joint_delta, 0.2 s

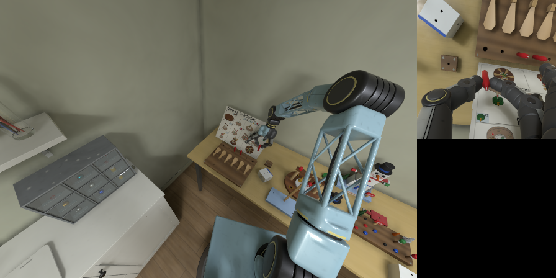R joints 15 48 21 93 -13 47 -64, 757 21 974, -9 9 -99, 29 95 6, 8, tips 0 -17 175, 30 96 176, 0 14 177, -30 95 177. Torso joints 609. Base. Camera 17 224 1759, 66 17 -74, 25 -97 0

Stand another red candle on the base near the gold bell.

R550490494520501498470492t500511496i500500500m500483492r500500500 B500500500
